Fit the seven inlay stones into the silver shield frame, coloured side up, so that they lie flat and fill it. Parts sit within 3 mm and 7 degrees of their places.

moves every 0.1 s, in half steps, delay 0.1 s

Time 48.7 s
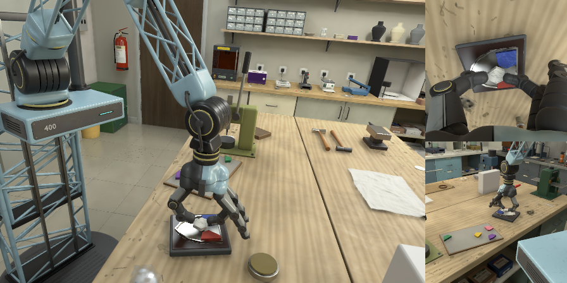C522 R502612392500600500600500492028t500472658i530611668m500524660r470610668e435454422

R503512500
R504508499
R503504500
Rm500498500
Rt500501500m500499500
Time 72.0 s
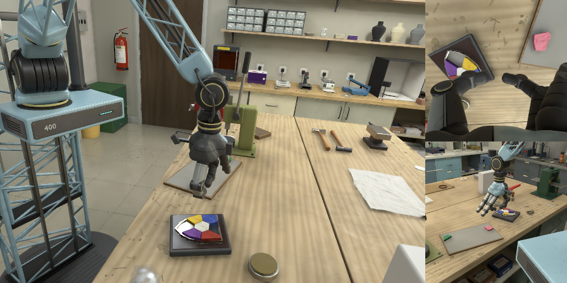C522 R504603419500600500527500596024t500474658i530624657m500521660r470619662e426449421

R531500613500430500500i500504496r500503497
R533500612502430499500i500503497r500503497e531516508
R531500613502430499500i500503497r500503497e534522505
R533502612502430499500r500504496
R532500612500430500500i500503497
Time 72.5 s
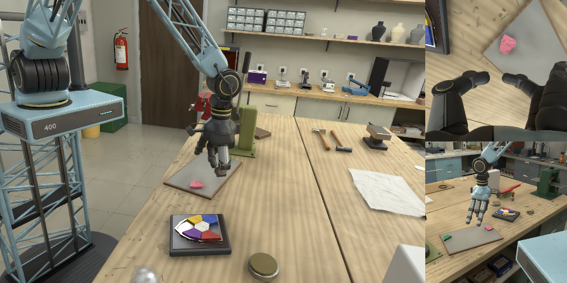C522 R512603447500600500466500594023t500476658i530619662m500522660r470616664e434452424

R531498613500430500500i500503497r500506495
R533500612502430499500i500503497
R532504612502430499500i500503497
R530510609500432500500r500505496
R529518602500436500500i500505496r500505496
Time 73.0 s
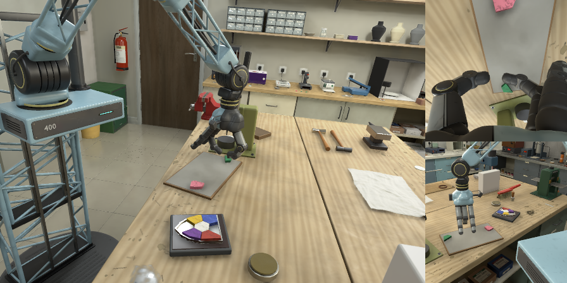C522 R520603475500600500417500556023t500476658i530616664m500522660r470618663e445459429

R524526587502446499500i500506495r500505496
R519536565502460499500i500505496r500504496
R510538542502474499500i500505496
R504532520500484500500i500505496
R501520504500492500500i500505496
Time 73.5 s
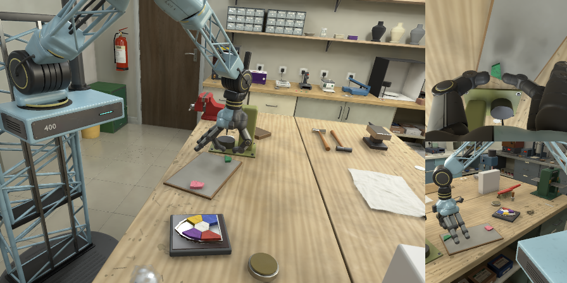C522 R525610495500600500401500516023t500476658i530620661m500522660r470623658e458470434

R500510500
R500504500502500499500
Ri500502498
hold
hold
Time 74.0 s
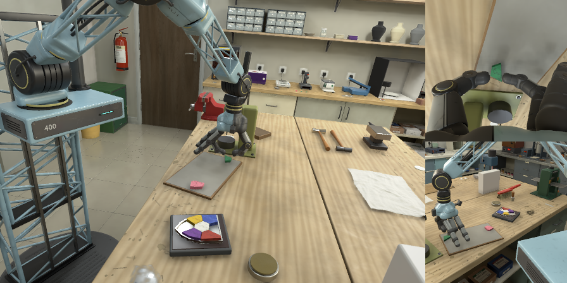C522 R526613496500600500401500512023t500476658i530623659m500522660r470624657e460472434

hold
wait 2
R500506500
R497514500
R497520500
R497520500
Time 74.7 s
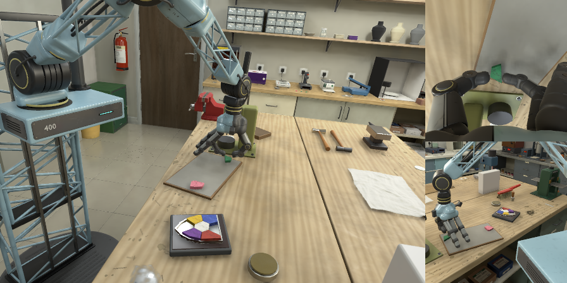C522 R525615496500600500401500513023t500476658i530623659m500522660r470624657e460472434

R499514498
R499510498
hold
R500502500
Rt500502500i500502498m500499500
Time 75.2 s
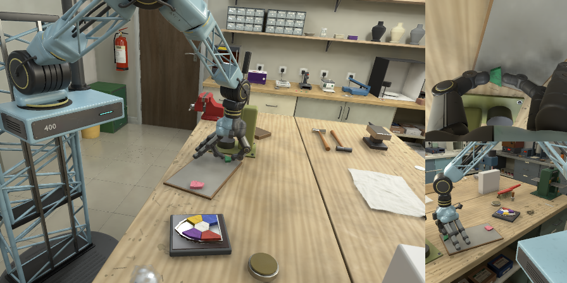C522 R525618496500600500401500513023t500476658i530623659m500522660r470624657e462474434

Rt500505500m500495500
hold
Rt500504500m500495500
Rt500500499i500502498m500498499
Rt500500498i500499500m500497498r500495504
Rt500502499i500498502m500496498r500493506
Rt500502499i500498502r500493505
